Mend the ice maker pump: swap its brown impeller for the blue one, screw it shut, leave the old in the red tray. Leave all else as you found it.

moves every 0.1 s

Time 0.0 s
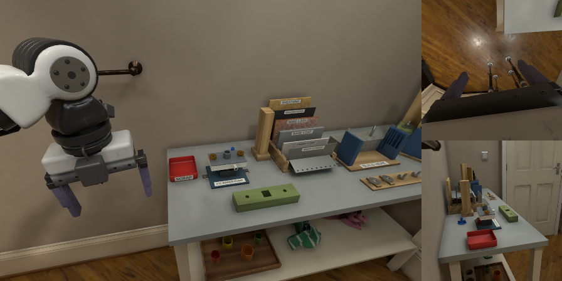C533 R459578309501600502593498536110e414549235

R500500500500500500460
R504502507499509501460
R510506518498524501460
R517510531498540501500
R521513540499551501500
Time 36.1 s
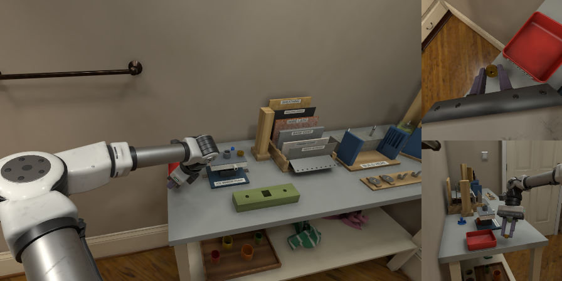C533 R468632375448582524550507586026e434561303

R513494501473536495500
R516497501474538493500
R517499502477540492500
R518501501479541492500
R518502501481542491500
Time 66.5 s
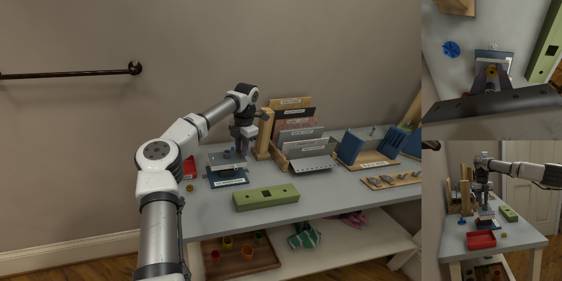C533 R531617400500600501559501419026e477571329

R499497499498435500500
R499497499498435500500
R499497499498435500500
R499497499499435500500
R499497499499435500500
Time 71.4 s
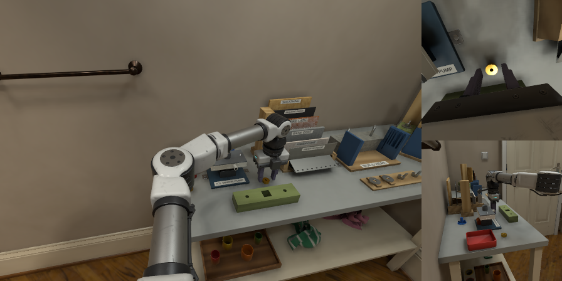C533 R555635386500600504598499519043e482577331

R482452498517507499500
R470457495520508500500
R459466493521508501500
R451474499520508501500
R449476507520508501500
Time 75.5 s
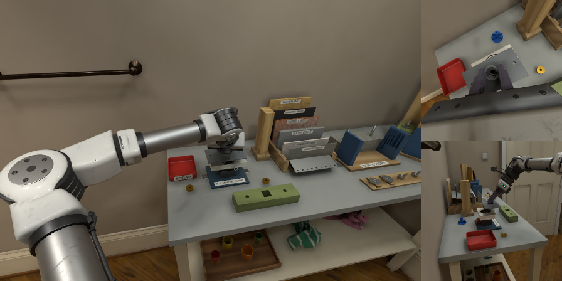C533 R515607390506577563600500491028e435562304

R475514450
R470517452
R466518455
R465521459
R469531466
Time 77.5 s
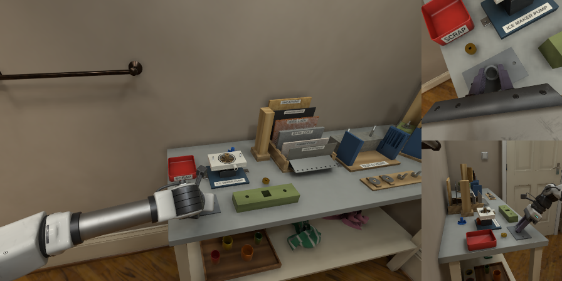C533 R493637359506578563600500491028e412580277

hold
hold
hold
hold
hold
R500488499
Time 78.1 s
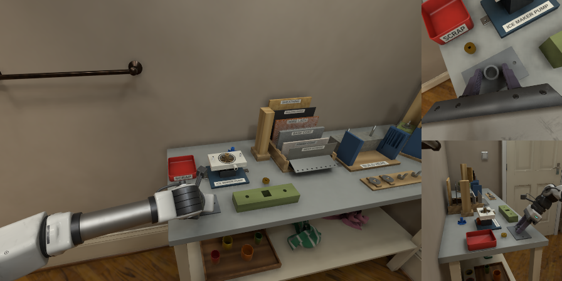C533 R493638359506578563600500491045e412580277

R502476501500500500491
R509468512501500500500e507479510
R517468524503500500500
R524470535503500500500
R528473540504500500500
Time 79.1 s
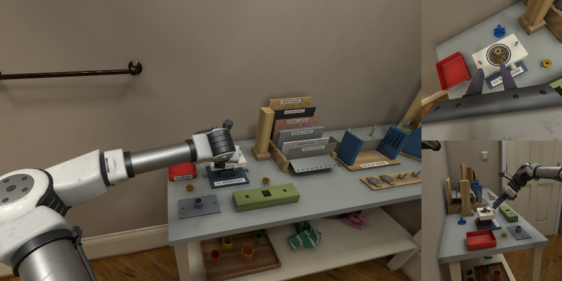C533 R513612388506572569600500491036e431568303

R518485524503500500500
R509492513
R503497505
hold
R500500500
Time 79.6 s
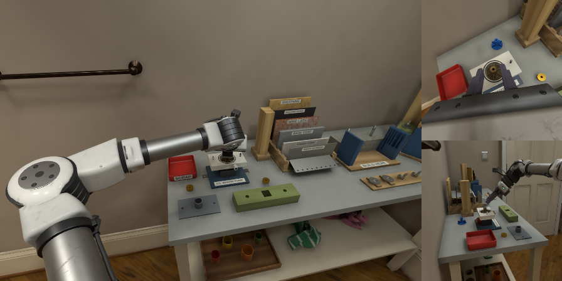C533 R518608395506570571600500491036e437567307

hold
R500506502500500500495
R500515506e501505503
R501522509
R501521509
R501518507
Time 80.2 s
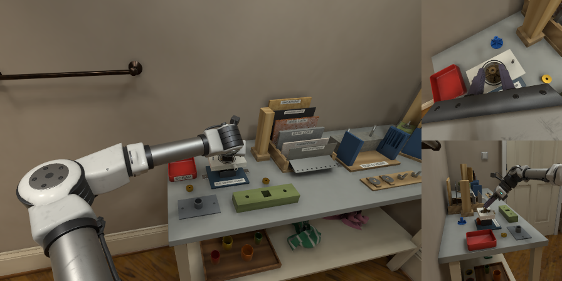C533 R518615397506570571600500491031e437570309

R500512505
R500508503
hold
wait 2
R500500500500500500469
hold
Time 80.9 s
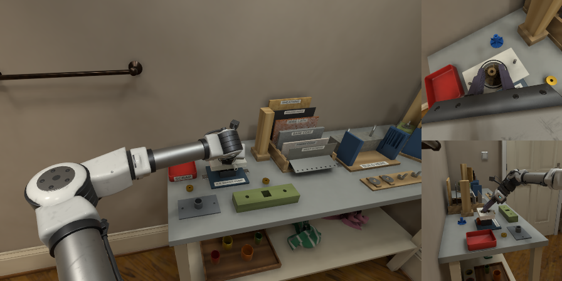C533 R518619399506570571600500491031e438572310

hold
hold
hold
hold
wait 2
R500495500
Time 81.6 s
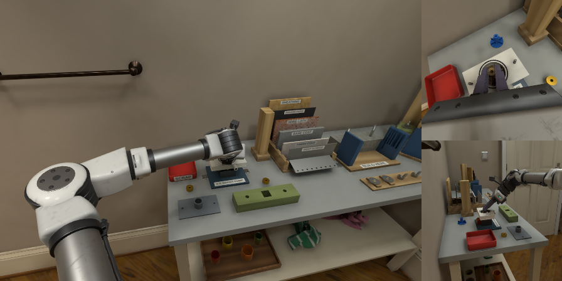C533 R518619399506570571600500491016e438572310

R500489500
R500483500
R498480500
R487477501499499500500
R472476503500498500500
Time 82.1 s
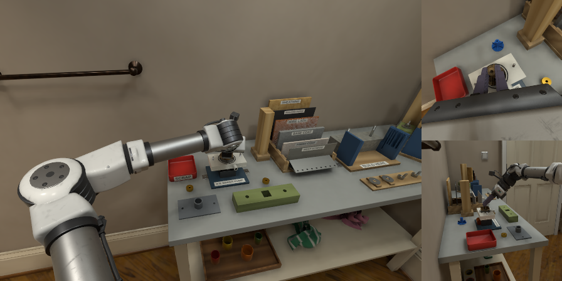C533 R517610399506570571600500492016e437569309

R458483504500497500500
R449492505500496500500
R445499505500496500500e476501474
R445502505500496500500
R446508505500496500500
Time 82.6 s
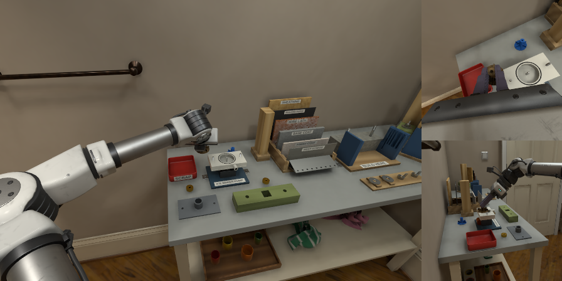C533 R492606401501570571600500498016e426568297

R449516505500495500500
R458529505500495500500
R469538503500496500500
R483538502500497500500
R492530501
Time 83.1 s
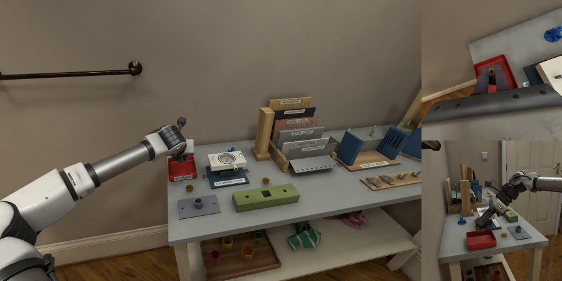C533 R473620403497570571600500505016e420577290

R499517500500499500500
hold
hold
hold
R499509500
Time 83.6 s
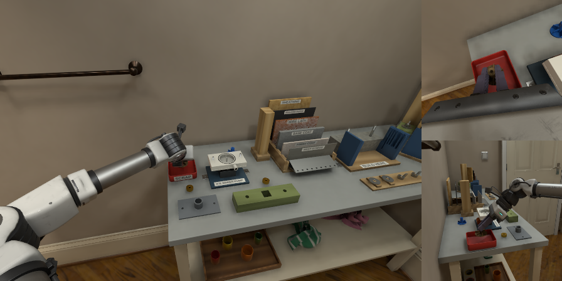C533 R473625403496570571600500506016e420579291

R499518500500499500500
R499522501
R501518501
R500514500e499505499
R500510500500500500517
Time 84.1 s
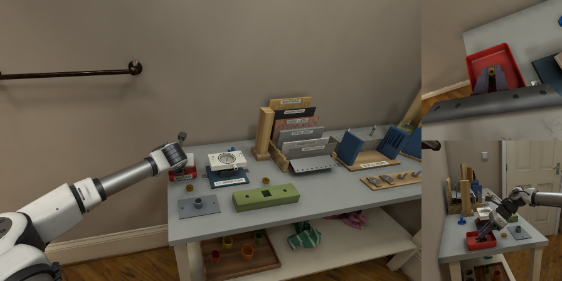C533 R473633403496570571600500506016e420583291

R499505500
hold
hold
hold
hold
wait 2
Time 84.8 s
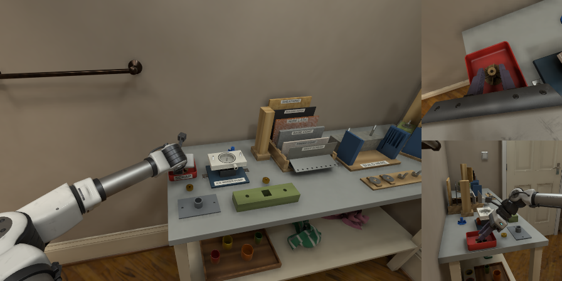C533 R473634403495570571600500506033e420583291

R501487500
R504475502499499500503
R516471511496498500500
R530477522493496499500
R542487530492495499500
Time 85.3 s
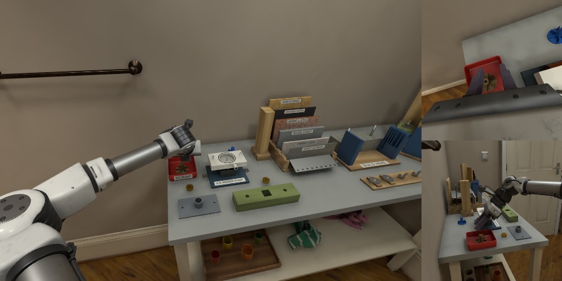C533 R480623409493575566599500510036e425577298

R546494531492495499500
R549500530491495499500
R550501528491495499500
R552501526491495498500
R553501523492495498500
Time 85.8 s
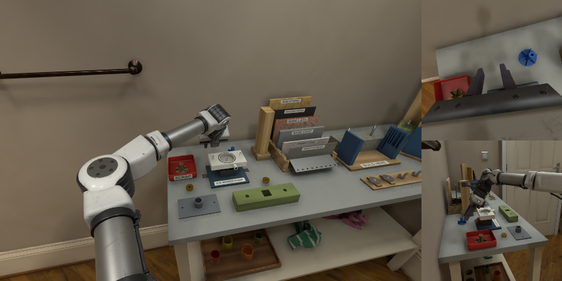C533 R505623423490584553598500519036e452575320

R554502520492495498500
R553502517492495499500
R544501514494496499500
R533501511496497499500
R517501506498498499500
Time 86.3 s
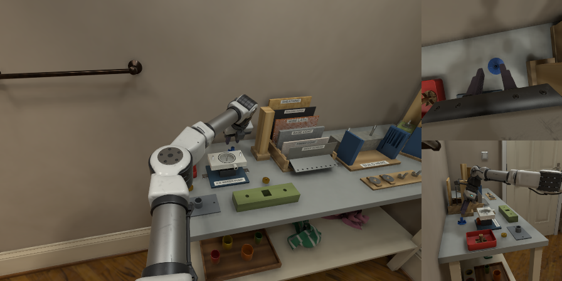C533 R527624431488590543597500526036e482577331

R507500502
hold
R499499500500500500500
hold
hold
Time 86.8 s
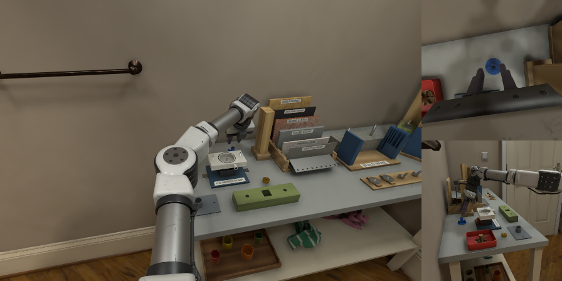C533 R528623431488590542596500527036e485577331

R499511504500500500495
R499521507
R499526508
R499520507
R499515504
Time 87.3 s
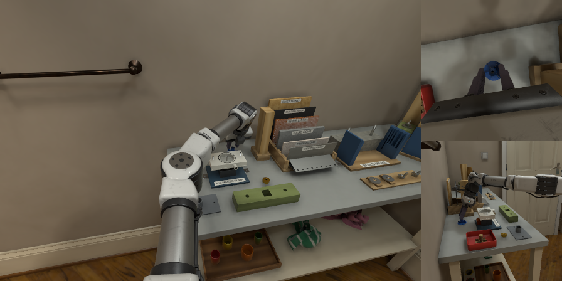C533 R527632434488590542596500527031e487581332

R500511503
R499506502
hold
hold
R500500500500500500470
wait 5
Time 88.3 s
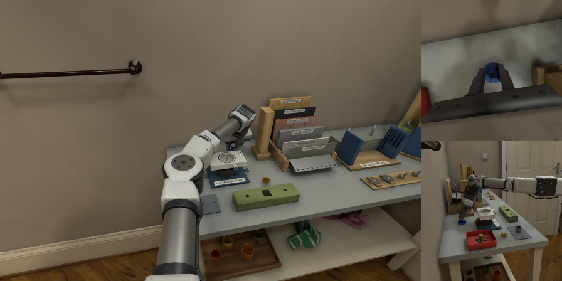C533 R527635435488590542596500526031e488583332

hold
hold
hold
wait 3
R500488500500502500500
R501474499500504500500
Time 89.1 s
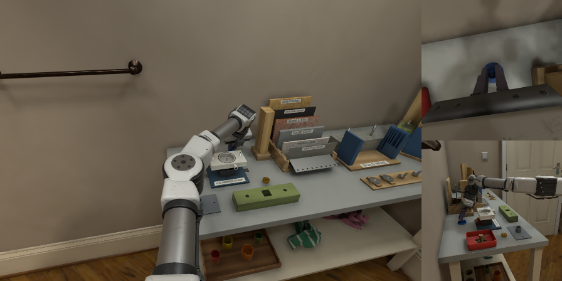C533 R527634434488590542597500526016e488582332

R500457498500506499500
R500450494500509500500
R496450484500510500500
R493458471500511500500
R488472459500510500500
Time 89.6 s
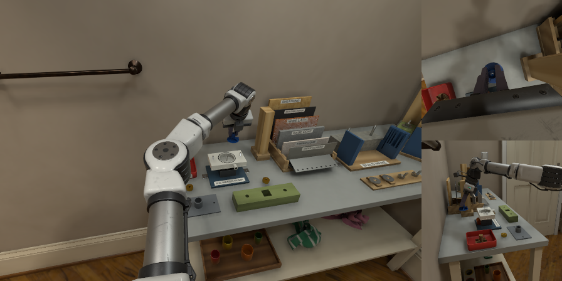C533 R526611429495590544599500511016e478571329

R487486450500511500500
R486497446500510500500
R486502447499510500500
R488505456499508500500
R492506468499507500500
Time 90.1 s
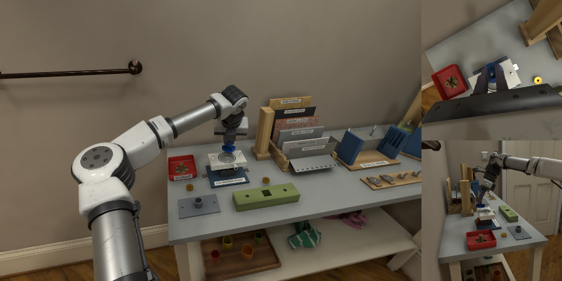C533 R519608404502590544600500494016e452568319

R496506483
hold
R500501499
hold
hold
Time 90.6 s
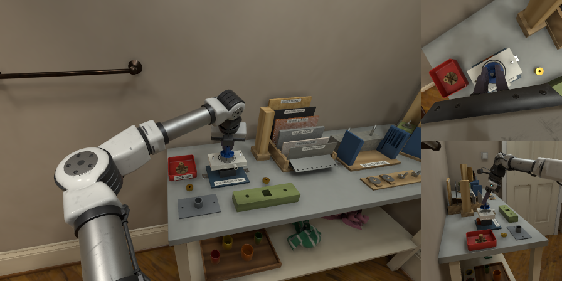C533 R518610400504590544600500491016e448568316

R500505500
R499510500
R499513501
R499512501
R500511500
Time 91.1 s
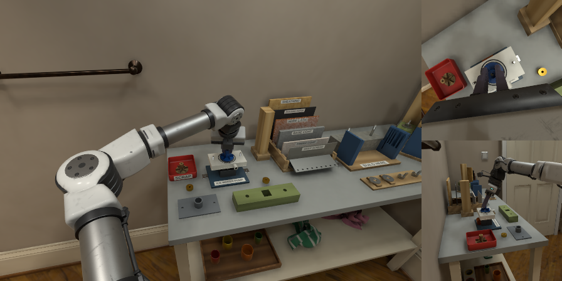C533 R518614400504590544600500491016e447570317

R500512500
R500510500
R500508500
R500505500
hold
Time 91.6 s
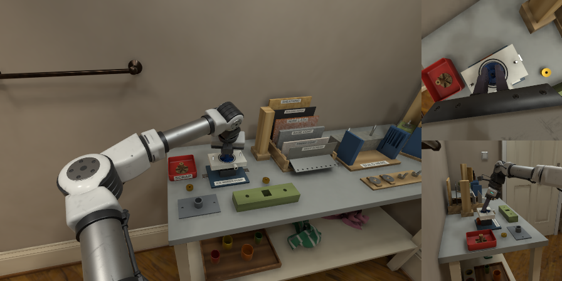C533 R518618400504590544600500491016e447572317

hold
R500500500500500500516
hold
hold
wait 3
R500498500
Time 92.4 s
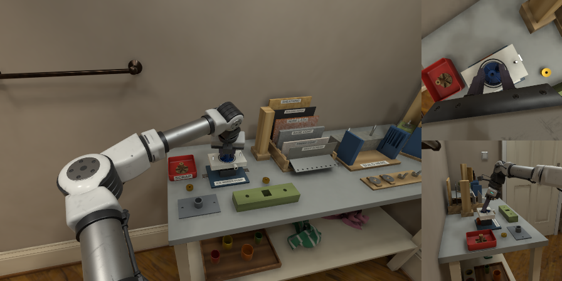C533 R518618400504590544600500491032e447572317

R499487499
R497476495501500500516
R488479479504500499500
R478491463506500499500
R471506453507500500500
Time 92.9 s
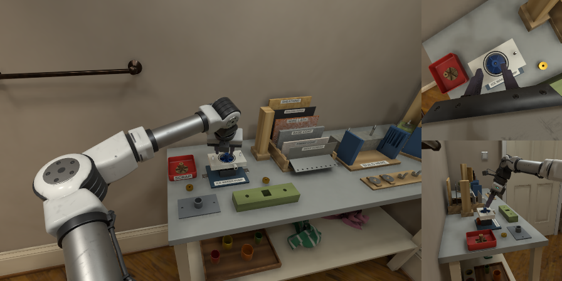C533 R514612392504588548600500491047e439569310

R472515451507500500500
R472521450506500500500
R472522451506500499500
R471521451506500499500
R473520453507500499500
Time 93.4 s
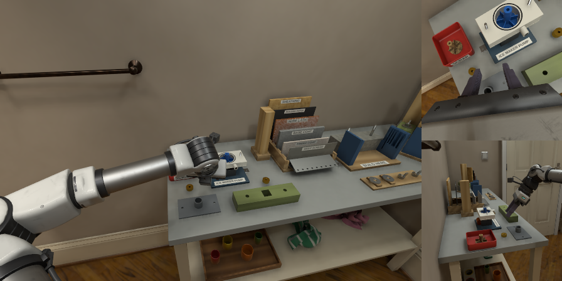C533 R500620368505581558600500491048e419574288

R477517460506500500500
R483513470504500500500
R490508483
hold
hold
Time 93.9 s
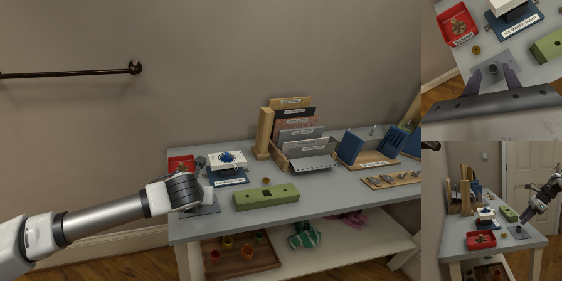C533 R492626355506578563600500491048e411579273

hold
hold
R500510504500500500495
R501520508
R501524509
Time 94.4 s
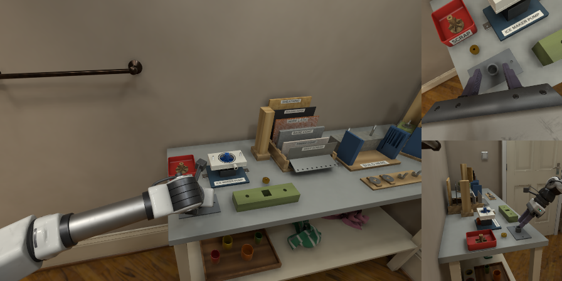C533 R493631357506578563600500491048e411581274

R501520508
R501515506
R500510504
R500506502
hold
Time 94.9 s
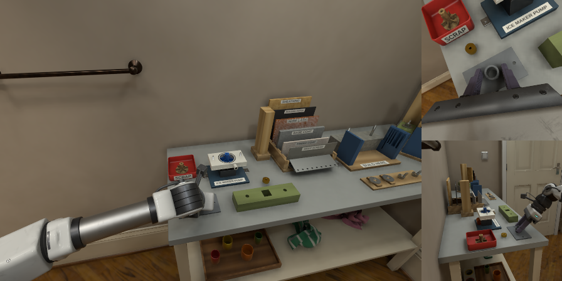C533 R493637359506578563600500491043e412586277

hold
R500500500500499500460
R500500500500500500460
R500500500500500500460
hold
R500500500500500500472
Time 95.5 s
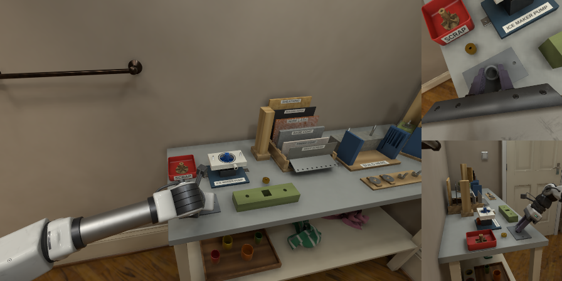C533 R493637359506578563600500491028e412586277

hold
hold
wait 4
R500487499
R500474500
R502458503
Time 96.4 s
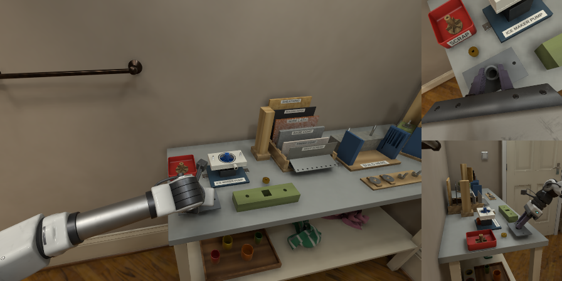C533 R493630359506578563600500491028e412583276

R506452509
R513452520
R519460530
R525471539
R528481544
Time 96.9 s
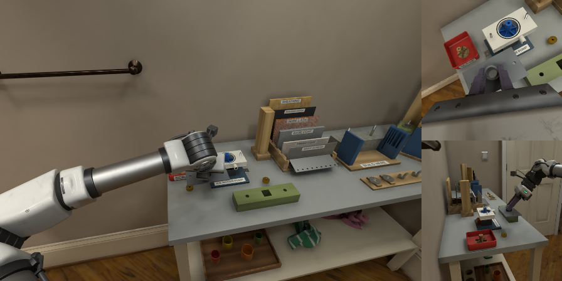C533 R501610372505578562600500491028e419572288

R530487547
R529490547
R529493547500500499500
R528498546
R522506536
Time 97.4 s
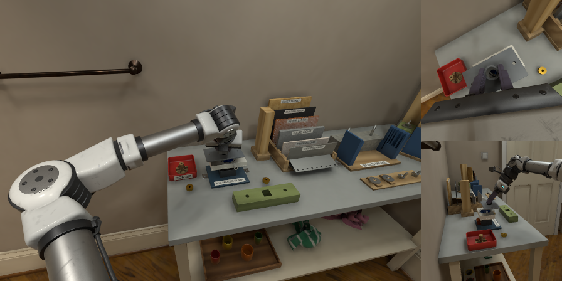C533 R516607395506578562600500491028e436569308

R514512523
R506511511
hold
hold
hold
hold
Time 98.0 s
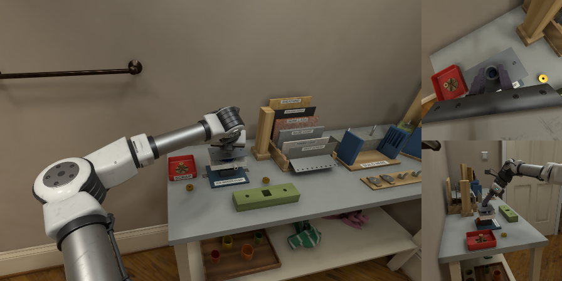C533 R518610400506578562600500491028e441571312

R499505500500499500500
R499510499
R500512499
R500511500
R500510500
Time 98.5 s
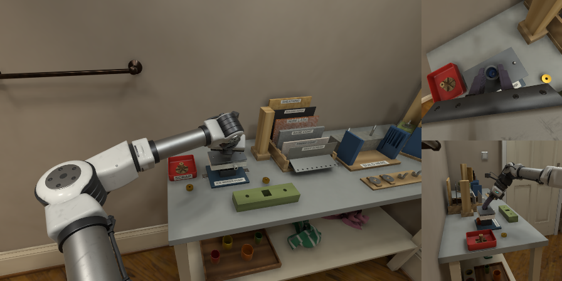C533 R518614399505578562600500492028e440573312

R500509500
hold
R500503500500500500500
hold
hold
R500503500500500499516
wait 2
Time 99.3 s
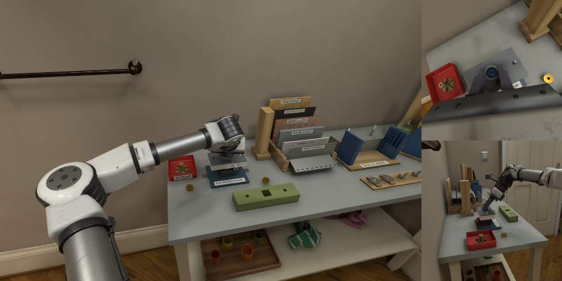C533 R518616400505577563600500492028e440574312

hold
hold
hold
R500496500500500500500
R500487500
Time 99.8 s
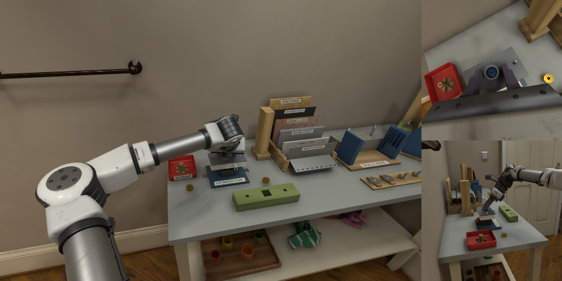C533 R518616399505578563600500492044e440574312

R502476499498499500500
R514471495491495498503
R528474489484492495500
R543491485479489494500
R550510482478487495500
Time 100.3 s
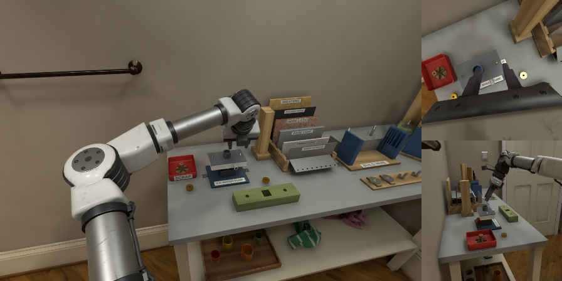C533 R530607395504589545600493505047e451567318

R554523481477486496500
R552528482477486497500
R546534483478486498500
R539539485479487499500
R526538489482488500500
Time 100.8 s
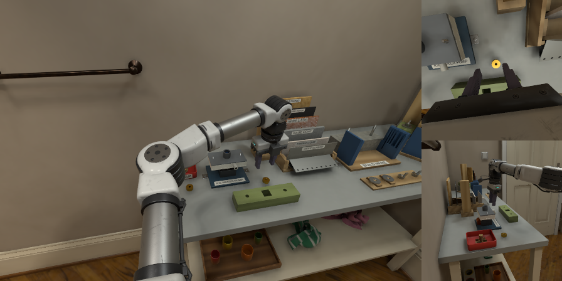C533 R553623387501600509595496531047e477573329

R513531494487491501500
R504518497493495501500
R501508499
hold
hold
hold
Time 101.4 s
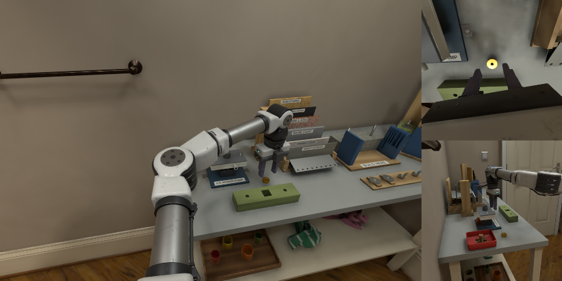C533 R555630386499600500593501537047e484578331

R500508501500500499494
R500517501
R500521501
R500518500
R500513500
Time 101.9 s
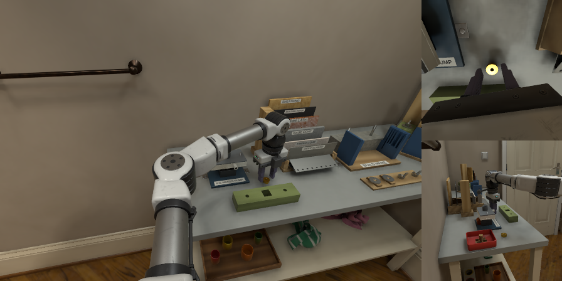C533 R555637386500600500593500537041e483582331

R500510500
hold
R500502500
hold
R500500500500500500460
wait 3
